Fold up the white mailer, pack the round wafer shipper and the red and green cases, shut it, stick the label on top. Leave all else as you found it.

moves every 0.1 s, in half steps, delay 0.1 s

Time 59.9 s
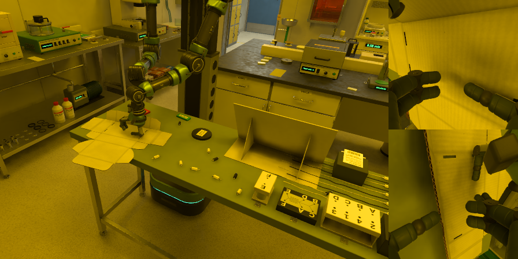C531 R423675563484587452473450418034t500474629i512525630m488525630e435614661 L417688541449584519578554468031t500523626i512475630m488475630e498605584

R476502498492500504500
R444504499482500506500t500504499
R419504496482500506500t500503499
R408502492487500503500
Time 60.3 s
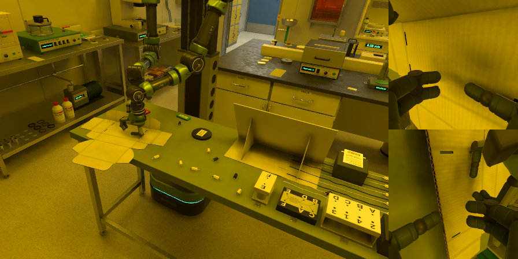C531 R418675563483583447474444421031t500477628i512525630m488525630e435614664 L417688541449584519578554468031t500523626i512475630m488475630e498605584

R406504488t500500501
R409506482t500500501
R422512473t500499501 Lt500526509
R439522464
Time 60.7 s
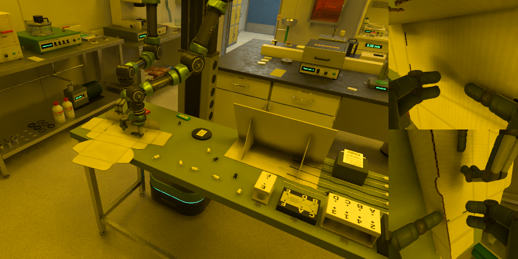C531 R402676561482581444474441423032t500476629i512525630m488525630e434614659 L417688541449584518578554468031t500523626i512475630m488475630e498605584

R462528464t500499500
R480532471t500499501
R491534482
R494536488t500498502
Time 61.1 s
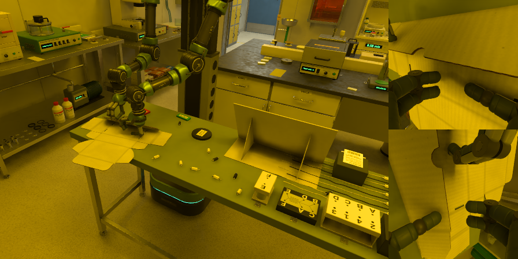C531 R396680556482581444474442423031t500476627i512525630m488525630e432613653 L417688541449584518578554468031t500523626i512475630m488475630e498605583

R494534488 Lt500525509
R494528488499500502500t500494506
Rt500491508
Rt500489509
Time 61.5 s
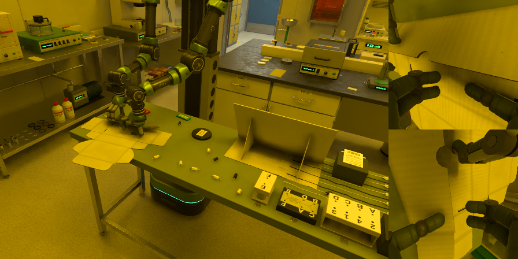C531 R396682556482581445474442423027t500481624i512525630m488525630e431613652 L417688541449584518577554467031t500524627i512475630m488475630e498605583

Rt500487510
Rt500485510
Rt500484510
Rt500483510
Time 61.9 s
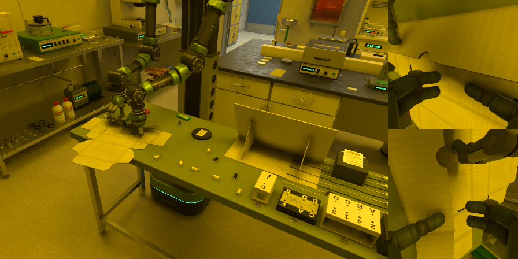C531 R396682556482581445475442423028t500480625i512525630m488525630e431613652 L417688541449584518577554467031t500524627i512475630m488475630e498605583

Rt500482511
Rt500481511
Rt500480510
Lt500524508
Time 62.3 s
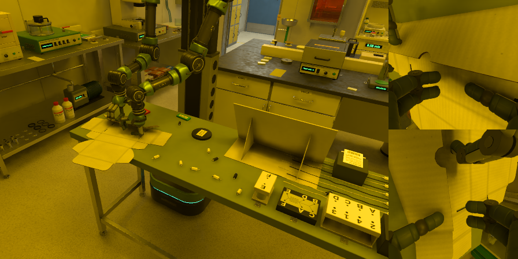C531 R396681556482581445475442423029t500479627i512525630m488525630e431613652 L417688541449584518577554467031t500524627i512475630m488475630e498605583

Rt500480509
Rt500480509
Rt500479509 Lt500524509
hold
Rt500479509
hold
Rt500479509
R495526493t500478509
R499504502
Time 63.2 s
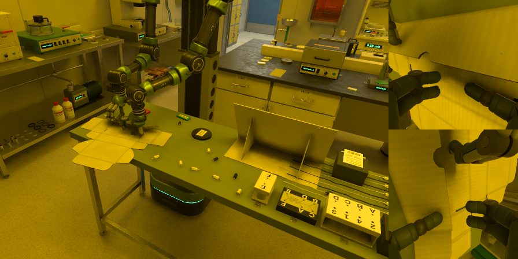C531 R396681556482581445475442423031t500477627i512525630m488525630e431613652 L417688541449584518577554467031t500523627i512475630m488475630e498605583

R503474515
R507446526
R510422532t500490502
R508432532497486500500t500500499
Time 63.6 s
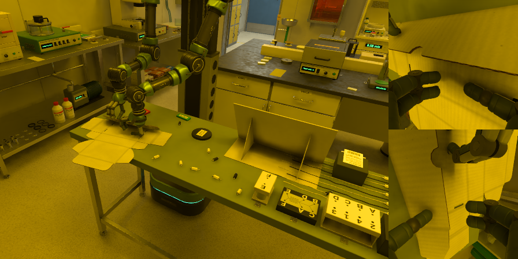C531 R396676558482581445475442423049t500459636i512525630m488525630e432614655 L417688541449584519578554468030t500522627i512475630m488475630e498605584

R504460529497472500500t500506498
R501484524496460499500t500510497
R498494522496456499500t500514495
R498498522497454497500t500512495 Lt500526508
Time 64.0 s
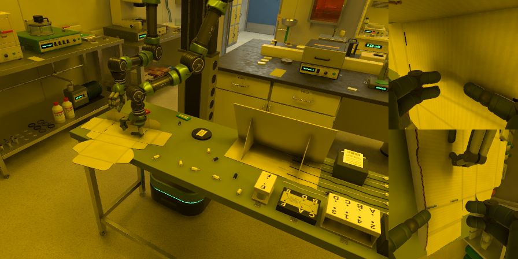C531 R398666563492580440488440421045t500463634i512525630m488525630e435614661 L417688541449584519578554468030t500522627i512475630m488475630e498605584

R498500522497454497500t500509497
R496502520497454497500
R495504522496454499500 Lt500527508
R495506522496454499500
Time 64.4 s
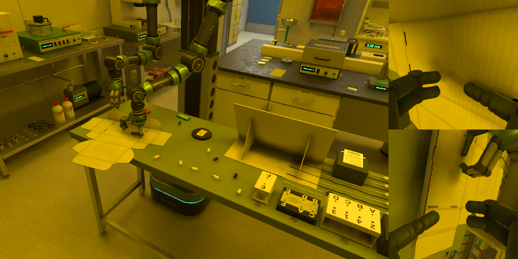C531 R398666567508579439507438422035t500473630i512525630m488525630e435614662 L417688541449584519578554468030t500523627i512475630m488475630e498605584

R495506522497454497500
R495508522497454497500
R494510523497454497500
R494512523497454497500
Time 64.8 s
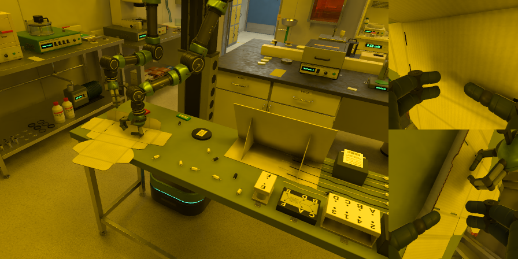C531 R397667571529577443531436430034t500474630i512525630m488525630e435614662 L417688541449584518578554468031t500523627i512475630m488475630e498605584

R492514522497454497500
R492516522497454497500
R492518522496454499500
R491518524496454499500 Lt500527508
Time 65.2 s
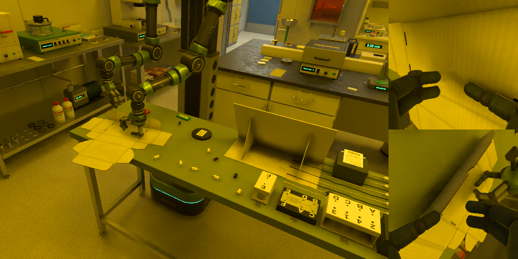C531 R396669575544575450546434441034t500474630i512525630m488525630e434614660 L417688541449584518578554468031t500523627i512475630m488475630e498605584

R491520524497454497500
R491522524495456496500
R490522522495456496500
R488524524495454496500
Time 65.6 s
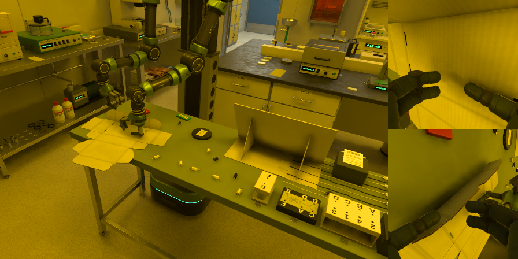C531 R395673581559573464561431460034t500474630i512525630m488525630e430614656 L417688541449584518578554468031t500523627i512475630m488475630e498605584

R488524521495456496500
R480520496497468497500
R468514464
R465504435500494500500
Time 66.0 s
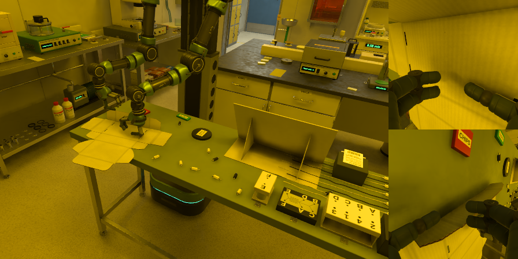C531 R392677583567570478567429478034t500474630i512525630m488525630e425613651 L417688541449584518578554468031t500523627i512475630m488475630e498605584

R473496422
R496490419
R519488423
R546490437
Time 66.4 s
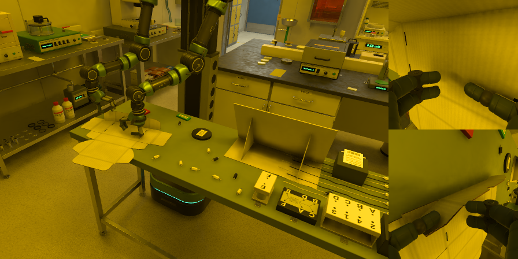C531 R389676571568570479567429479034t500473630i512525630m488525630e419611643 L417688541449584518578554468031t500523626i512475630m488475630e498605584

R567496456t500501499
R578502486
R579506510
R559506517
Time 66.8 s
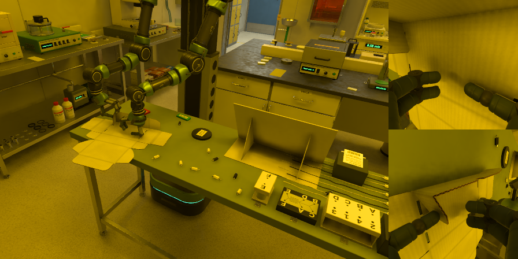C531 R400675563567571479567429479034t500474629i512525630m488525630e423611643 L417688541449584518578554468031t500523626i512475630m488475630e498605584

R531504512t500501500
hold
hold
hold
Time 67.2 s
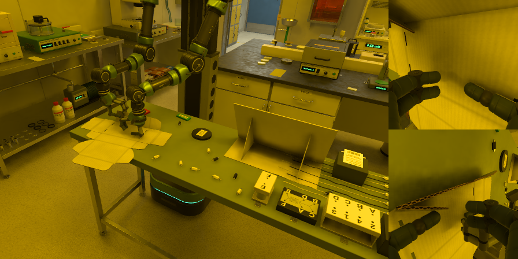C531 R406676565567571479567429479033t500474629i512525630m488525630e425612645 L417688541449584518578554468031t500523626i512475630m488475630e498605584

hold
hold
R501502498
hold
Rt500499500
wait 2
R484482492
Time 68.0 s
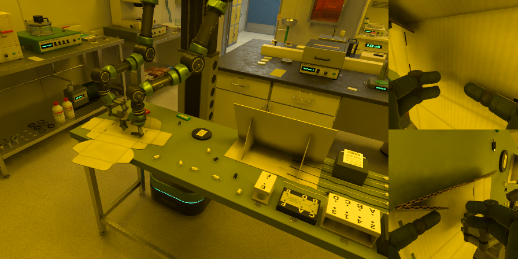C531 R406676565568570479567429479034t500474629i512525630m488525630e425612645 L417688541449584518578554468031t500523626i512475630m488475630e498605584

R467462486t500499501
R456444487
R451442491502502501500
R438470475503512503500t500501500
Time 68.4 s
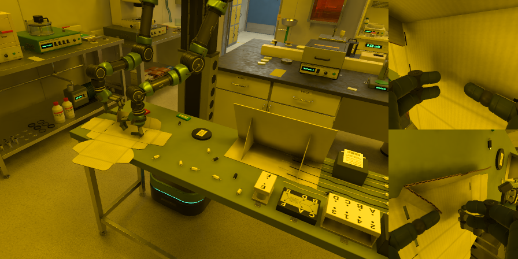C531 R399668563567571478567429478035t500473630i512525630m488525630e422611642 L417688541449584518578554468031t500523626i512475630m488475630e498605584

R422504450506524505500
R414534435509534508500
R409546428508538509500
R409550431508540512500
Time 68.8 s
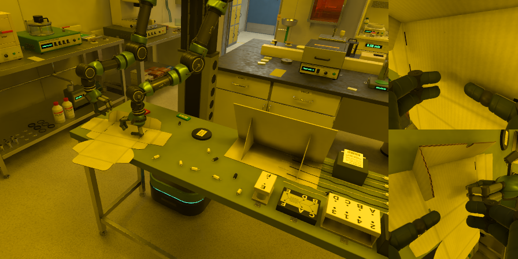C531 R387670554562573472565432466034t500474630i512525630m488525630e415608635 L417688541449584518578554468031t500523626i512475630m488475630e498605584

R409550434507540513500
R411550435506540515500
R417546440503538515500
R446540459503528513500
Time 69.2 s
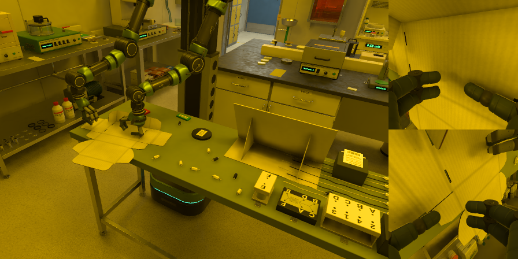C531 R368680541546579460558439446034t500474630i512525630m488525630e402597618 L417688541449584518578554468031t500523626i512475630m488475630e498605584

R478536480
R502534494
R510530498
R517520495
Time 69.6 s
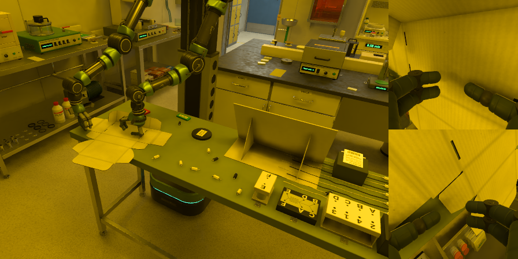C531 R366686538541581458556441442034t500474630i512525630m488525630e399592613 L417688541449584518578554468031t500523626i512475630m488475630e498605584

R522510495
R526504493t500499500
R528504494
R519504495t500498501
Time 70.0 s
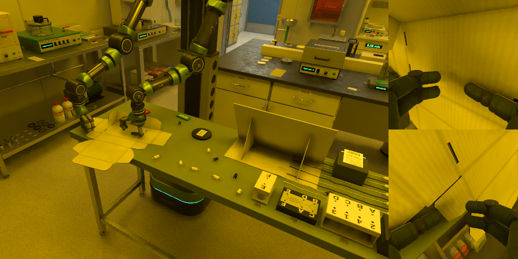C531 R369687537540581458557442442034t500474629i512525630m488525630e401593613 L417688541449584518578554468031t500523626i512475630m488475630e498605584

R515502497t500499501
R514496499
R514486499
R518470500
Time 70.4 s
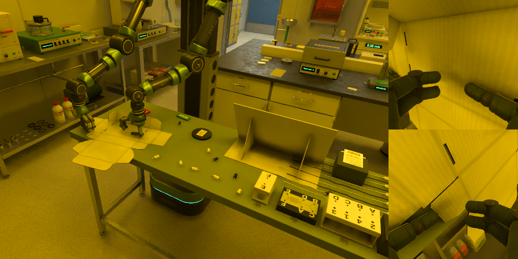C531 R369686536540581458557442442037t500471630i512525630m488525630e401593613 L417688541450584518578554468031t500523626i512475630m488475630e498605584

R525456497t500504499 Lt500526509
R539446493t500506499
R556446489t500508499
R574466482t500508499
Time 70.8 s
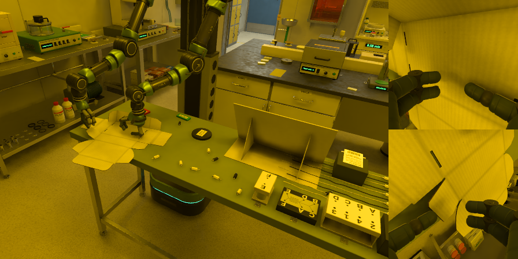C531 R372678535539582458558442442037t500470630i512525630m488525630e405597617 L417688541450584518578554468031t500523626i512475630m488475630e499605584

R586494477t500506500 Lt500525509
R588520474t500501502
R582538472t500495504
R572556478t500490506
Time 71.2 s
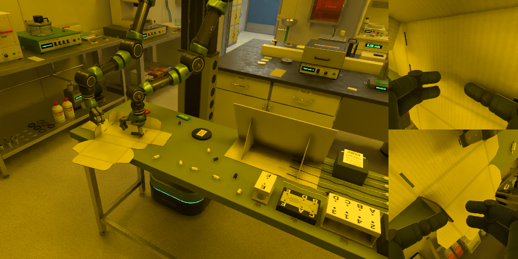C531 R388677531540582458557442442027t500481627i512525630m488525630e413601618 L417688541449584519578554468030t500523626i512475630m488475630e498605583

R559556481t500492504
R537538489t500493503
R518518497
hold
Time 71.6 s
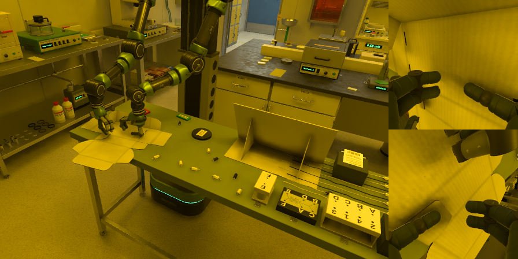C531 R395684528541581458557442442035t500473631i512525630m488525630e415600616 L417688541449584518578554468030t500522626i512475630m488475630e498605584

Rt500498500
Rt500499499
R499496502
R494470501t500500499
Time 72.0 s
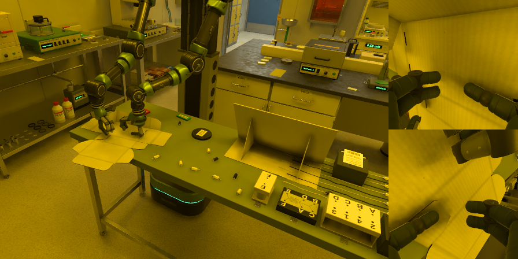C531 R396684528541581458557441442036t500472631i512525630m488525630e415600616 L417688541449584519578554468030t500522626i512475630m488475630e498605584

R487440503t500501499
R477418507
R467416515500498500500t500502499 Lt500527509
R448442535502488501500
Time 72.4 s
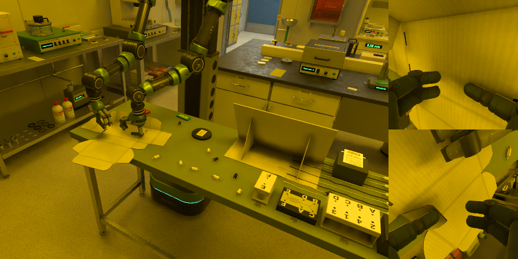C531 R392671530541581458557442442035t500473630i512525630m488525630e415602620 L417688541449584519578554468030t500523626i512475630m488475630e498605584

R431478560503478503500
R420508577503472505500
R419524581503470505500
R420534579503468505500
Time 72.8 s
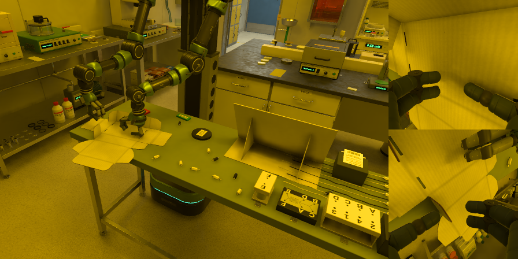C531 R379670542544583466566444451034t500474629i512525630m488525630e412603625 L417688541449584519578554468030t500523626i512475630m488475630e498605584

R421540578503468505500
R421544578505470507500
R423546576505470507500
R423544576505470507500
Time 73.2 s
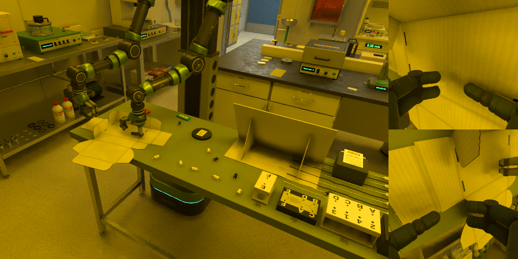C531 R365677556548585477576447463034t500474629i512525630m488525630e406603627 L417688541449584519578554468030t500523626i512475630m488475630e498605584

R428542573502470507500
R453538552502480504500
R483534525
R503532503
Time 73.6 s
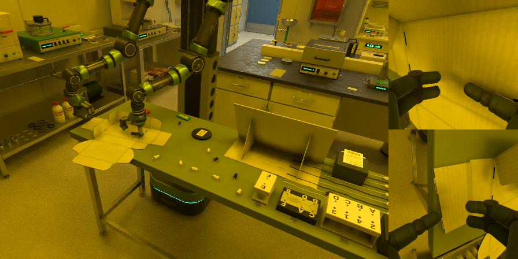C531 R356685566548586484582449474034t500474629i512525630m488525630e402601628 L417688541449584518578554468030t500523626i512475630m488475630e498605584

R511530496
R516520493500500503500
R523510490
R530504491
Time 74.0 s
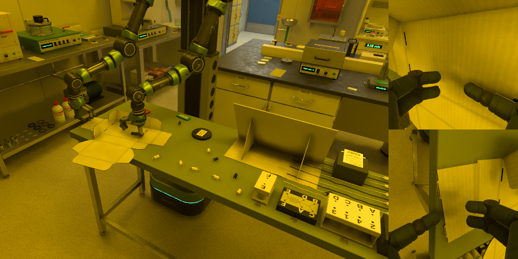C531 R358688565547587485583450474033t500475628i512525630m488525630e402601628 L417688541449584518578554468030t500523626i512475630m488475630e498605584

R533502491t500499501
R523502493t500499502
hold
R515500497
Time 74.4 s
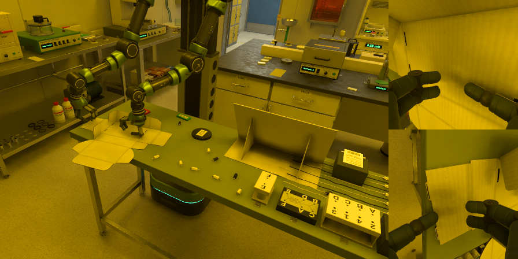C531 R360687565546587484583451473037t500471629i512525630m488525630e405603629 L417688541449584518578554468031t500523626i512475630m488475630e498605584

R518490497t500504501
R519476495
R522464495t500507499
R530450491t500511498
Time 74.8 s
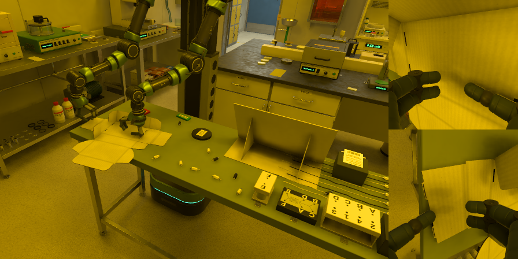C531 R361683564546587485583451473042t500466632i512525630m488525630e406604630 L417688541450584518578554468031t500523626i512475630m488475630e498605584

R537446489t500513497
R534460489t500514496
R526484493t500514496
Rt500511497
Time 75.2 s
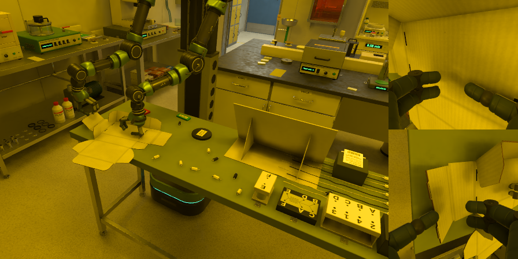C531 R365675563546588485583452473033t500474629i512525630m488525630e409605632 L417688541449584518578554468031t500523626i512475630m488475630e498605584

Lt500526509
Rt500501501
Rt500498502
Rt500495503 Lt500525509
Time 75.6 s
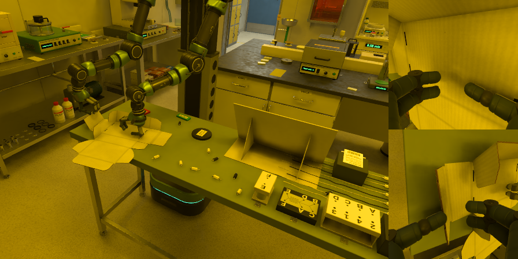C531 R366675563547587485583451474025t500483626i512525630m488525630e410605632 L417688541449584518578554468031t500523626i512475630m488475630e498605584

Rt500494504
Rt500493504
Rt500493504
Rt500493504
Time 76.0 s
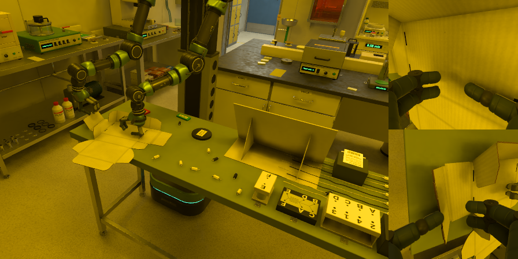C531 R365675563547587484583451474031t500477628i512525630m488525630e409605632 L417688541449584518578554468031t500523626i512475630m488475630e498605584

Rt500494503
hold
hold
R482518506t500499502
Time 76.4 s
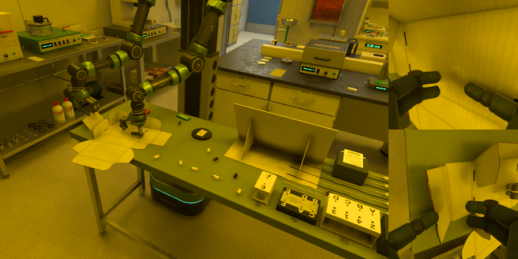C531 R365675563546587485583451473037t500471630i512525630m488525630e409605632 L417688541449584518578554468031t500523626i512475630m488475630e498605584

R459532513t500501501
R452548515t500502501 Lt500524509
R460554511t500503499
R481550505
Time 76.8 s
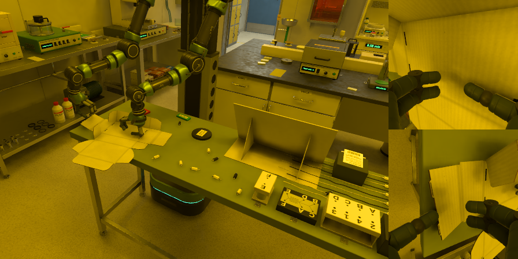C531 R358683565548587485582450474036t500472631i512525630m488525630e404603629 L417688541449584519578554468030t500523626i512475630m488475630e498605584

R500538500500500500500t500502498
R519524495 Lt500525509
R532510490
R541504487
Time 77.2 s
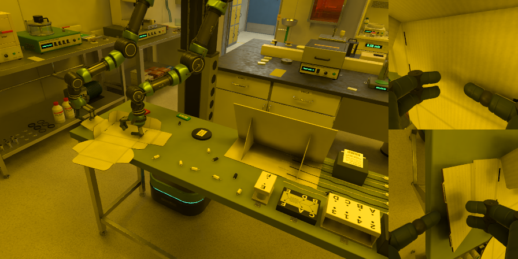C531 R360688565548587485582450474034t500474629i512525630m488525630e404602628 L417688541449584518578554468030t500523626i512475630m488475630e498605584

R544496487
R536478488
R529456490
R536438488
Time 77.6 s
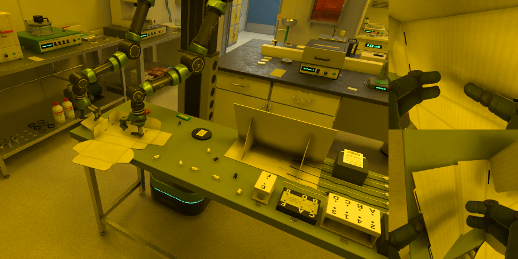C531 R366685563547587485583450473034t500474629i512525630m488525630e407604629 L417688541449584519578554468030t500523626i512475630m488475630e498605584

R551428485
R570426477
R587428473t500501500
R599440467
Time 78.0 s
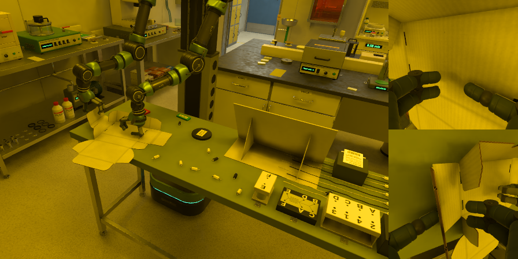C531 R378671559547587485583451473035t500473629i512525630m488525630e415607633 L417688541449584518578554468030t500523626i512475630m488475630e498605584

R601456468
R573476477
R537492489
R511500496
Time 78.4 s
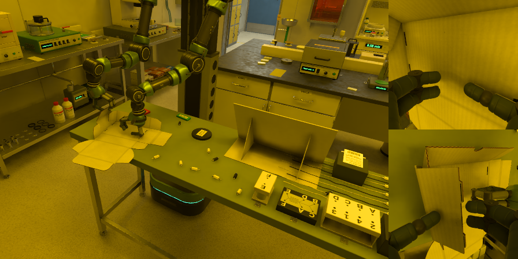C531 R391665555547587485583451473034t500474629i512525630m488525630e420609634 L417688541449584519578554468030t500523626i512475630m488475630e498605584

hold
hold
R468498510t500500501
R438494519
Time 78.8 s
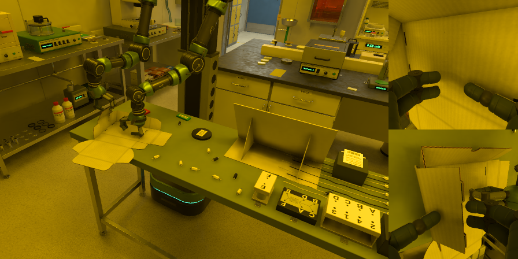C531 R390665555548587485583450474034t500474629i512525630m488525630e420609634 L417688541449584519578554468030t500523626i512475630m488475630e498605584

R415492526
R410492528 L509534518
R412486529 L506522512
R422480519 L501508508
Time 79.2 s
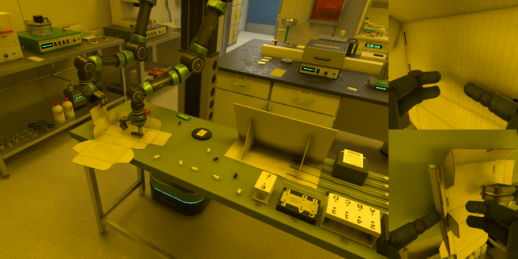C531 R377664559548586485582450474034t500474630i512525630m488525630e415608633 L417688541449584519578554468030t500523626i512475630m488475630e498605584

R464482481495508503500t500500499 L496494505t500525509
R511490439491516505500 L497484500
R552504416487522507500 L500468500
R574516416487524507500 L509456502t500515503
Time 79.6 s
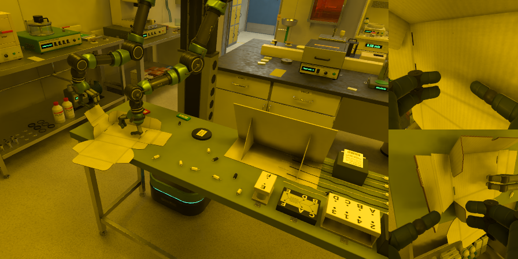C531 R372661552545587477581450470034t500474629i512525630m488525630e413606630 L416684541449584520578555469046t500538634i512475630m488475630e498605584

R588530433487524507500 L530444530505500504500t500507501
R596542452485524506500 L553438558508498506500t500489497
R600552475485524506500 L570438582509496508500t500482495
R602560492485522506500 L579442587508496509500t500483495
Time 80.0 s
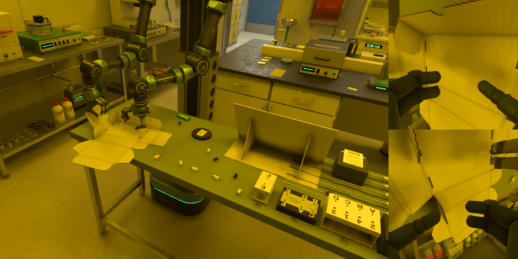C531 R386667542538586466579451463034t500474629i512525630m488525630e418607631 L421675546447582522577557472048t500540634i512475630m488475630e505608588

R600566507487522507500 L581456584505496509500
R591568512488520506500 L580474576504496511500t500495498
R562564512492514504500 L575496563503496513500
R531558507 L569518551501496514500t500499500
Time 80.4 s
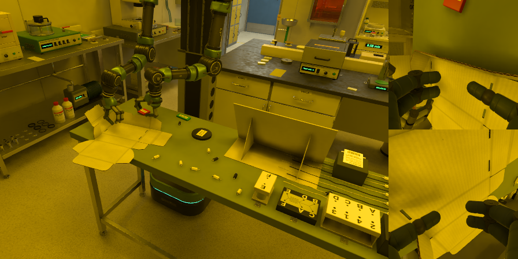C531 R404680543528584454575450456034t500474629i512525630m488525630e428612642 L437668562441577522574563476034t500527629i512475630m488475630e527614604

R507550503 L567546539502496517500
R501544506 L561564529502496517500
R501538508 L542552518
R503534513 L521528509501498506500
